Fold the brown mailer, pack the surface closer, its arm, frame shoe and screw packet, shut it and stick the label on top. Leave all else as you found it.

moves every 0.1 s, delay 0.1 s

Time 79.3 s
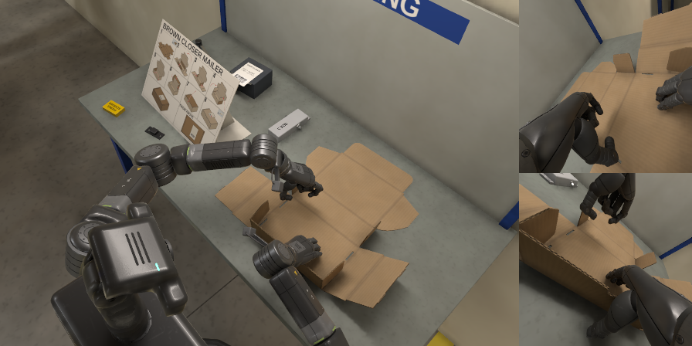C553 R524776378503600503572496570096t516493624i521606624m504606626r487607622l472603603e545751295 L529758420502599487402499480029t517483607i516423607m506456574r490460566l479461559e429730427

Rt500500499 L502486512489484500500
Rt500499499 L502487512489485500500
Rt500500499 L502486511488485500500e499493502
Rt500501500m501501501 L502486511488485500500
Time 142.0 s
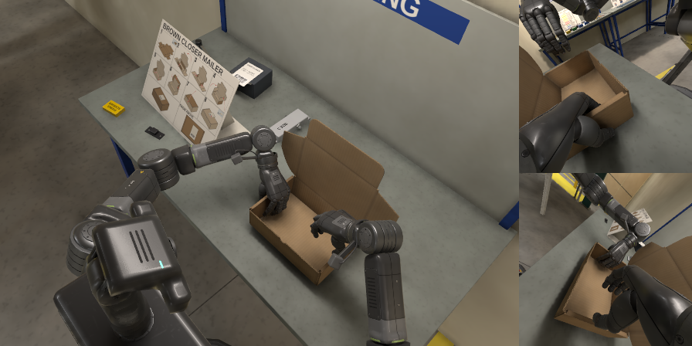C553 R540743376498600507447493584050t515514624i521579625m504579625r487579621l473581609e559732285 L503773418478596483440500580004t516463625i522443627m504445625r487441621l472444609e429734425

R484492506504519501500
R483492505504519501500
R483492505504520502500
R483492506504520502500
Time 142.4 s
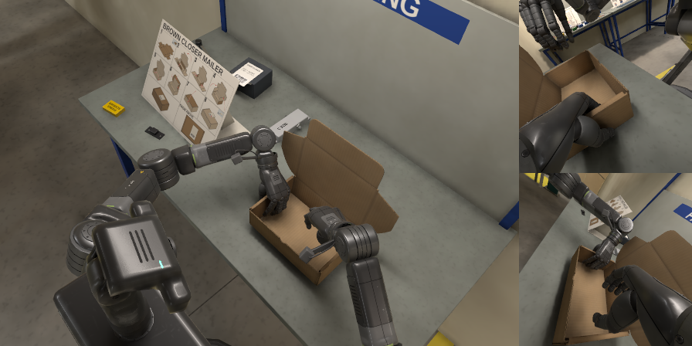C553 R533740379499599513473487595050t515514624i521579625m504579625r487579621l473581609e559734284 L503773418478596483440500580004t516463625i522443627m504445625r487441621l472444609e429734425

R484492506504519502500
R481492507505519502500
R476494509506518502500
R467500511506511502500
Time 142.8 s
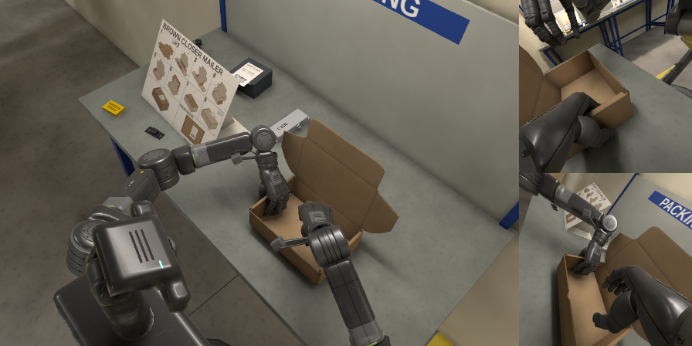C553 R526738382501598520499480598050t515514624i521579625m504579625r487579621l473581609e557735289 L503773418478596483440500580004t516463625i522443627m504445625r487441621l472444609e429734425

R457508515507499502500
R451514517508490501500
R449517517509485501500
R450517516509484501500
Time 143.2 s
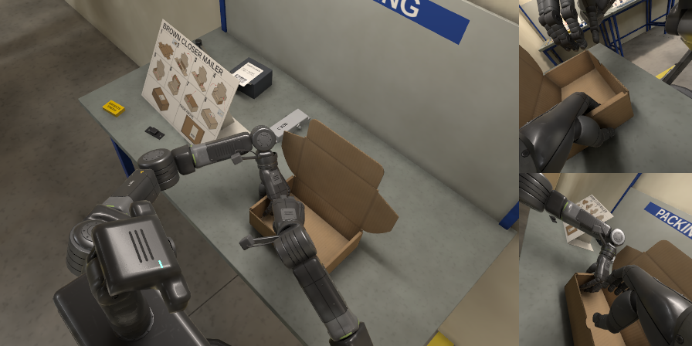C553 R506743390496595530491469595050t515514624i521579625m504579625r487579621l473581609e551742296 L503773418478596483440500580004t516463625i522443627m504445625r487441621l472444609e429734425

R450517516509483501500
R460513513507486501500e486512510
R480506506
R495501500
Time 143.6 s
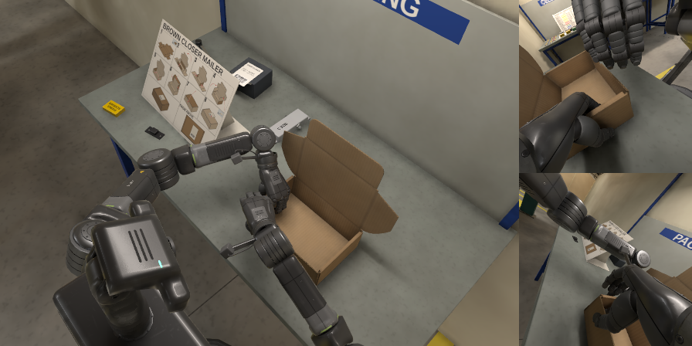C553 R490748396489592537475461589050t515514624i521579625m504579625r487579621l473581609e545748301 L503773418478596483440501580004t516463625i522443627m504445625r487441621l472444609e429734425

hold
hold
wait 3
R501498499 L499498498
hold
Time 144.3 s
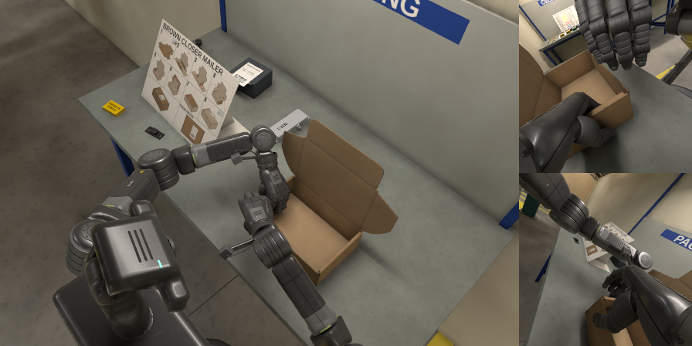C553 R491748396489592537475461589050t515514624i521579625m504579625r487579621l473581609e545748300 L503773418478596483440501580004t516463625i522443627m504445625r487441621l472444609e429734425

hold
hold
Rt505502501i500504501m500501501 Lt500484495m501502500r500501500
Rt530518499i501517499m500510502r500505501l499501500
Rt550540486i503540491m500532502r499520500l497507498
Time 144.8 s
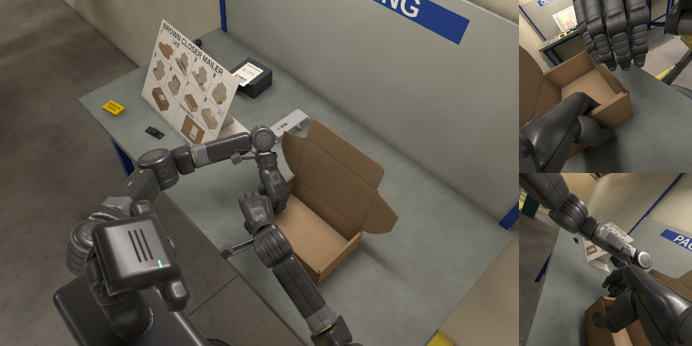C553 R491748396489592537475461589050t523517625i521584625m504582626r487580622l473582609e545748300 L503773417478596483440501580004t516463625i522443627m504444626r487442621l472444609e429734425

R500499498t549561468i505555476m500561486r497542493l493520493
Rt520568455m501560476r496554480l490534482
Rt489556461i502521485r497543477l491531481
Rt485531477i501508492r498523483l495518487
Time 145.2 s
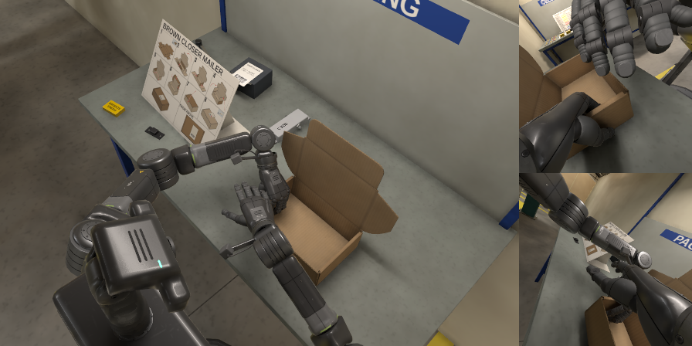C553 R491748396489592538475461589036t569591583i526638603m504648607r483636606l463614595e545748300 L503773417478596483440501580004t516463625i522443627m504444626r487442621l472444609e429734425

Rt490511492i501506494m500505495r499509492l498506494
Rt495503499m500503497r500503497l499503496
R500511499
R501532500l499503496
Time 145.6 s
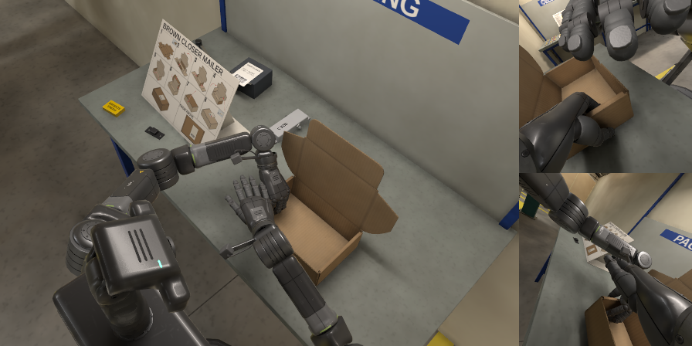C553 R491749396489592538475461589030t557603575i527644597m505653602r483644598l461621587e545749300 L503773417478596483440501580004t516463625i522443627m504444626r487442621l472444609e429734425

R502548501
R502554500t501500500
R501546499
R500532499
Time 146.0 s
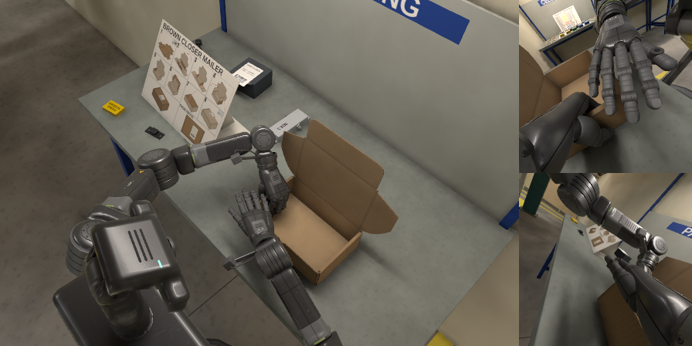C553 R492770397489592537475461589030t557603575i527644597m505653602r483644598l460623585e541758292 L503773417478596483440500580004t516463625i522443627m504444626r487442621l472444609e429734425

R500521499
R500520499t498501500
R500521498r499500500l500499502 L501497498500500500500
R500525498l501496506 Lt502483494i498509497m500503498r500501500
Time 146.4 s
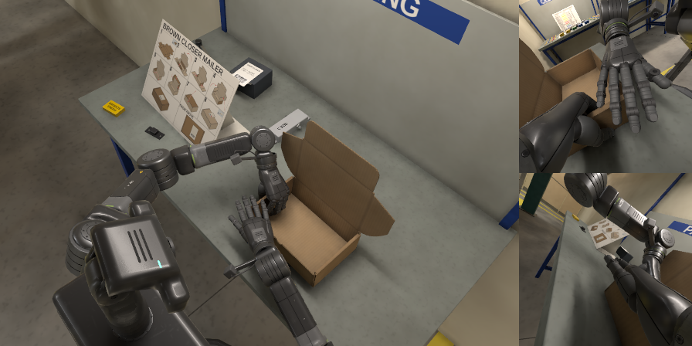C553 R491776397490590541475457587030t556604575i527644597m505654601r483649591l458627579e539762289 L503774418478596484440500580005t515464626i522444626m504444626r487442621l472444609e429734425

R500525498t500500499r499497504l502495507 L501496498
Rt501500500r499495508l503493509
R500521497t500500499r499493510l504493509
Rt500500501r499492511
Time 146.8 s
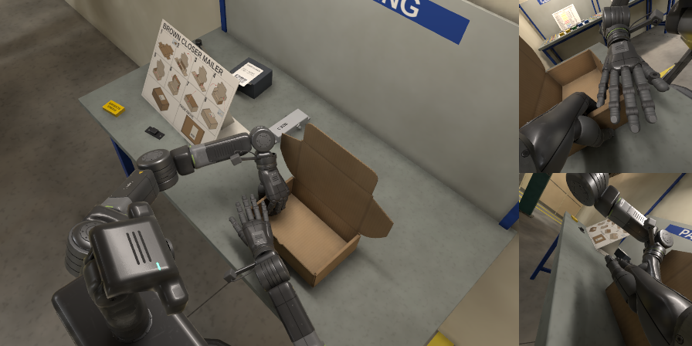C553 R492777397490589545475455585031t556604574i527644597m504657597r482653586l458627580e538763288 L503774417478596484440500580005t515464625i521444627m504444625r487443621l472444609e429734425

Rt499500500m500496505r499490514l505493509
Rr499489514
Rm500495506r499488515l506492510
R499521497r500487516l506491510 Lt503484495m500502499r500501500
Rm500495506r500487516l506491511 Lt501492498i500504499m500501500
Rm500495506r500486516l507491510 Lt500501500i500499500m501500500r500499500
Rm500495506r499485517l507489512 Lm500499500r500498500l500499500
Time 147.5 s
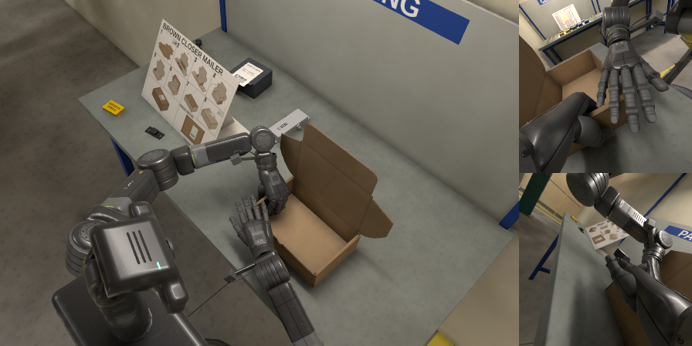C553 R492777397491589545475454585030t555604574i527644597m504655600r482650590l458626581e538763288 L503774417478596484440500580006t515464626i521443627m504444626r487444621l472444609e429734425

Rm500495506r499484517l507490511 Lt500501500i500498500m500498500r500497500l500498500
Rm500495507r499484517l508489513 Lt500501500i500497500m500497500r500497500l500497500
Rr499484517l508488513 Lt500502499i500496500m500496500r500496500l500496500
Rr499484517l509489512 Lt501506498i500492499m500491499r500491500l500492500
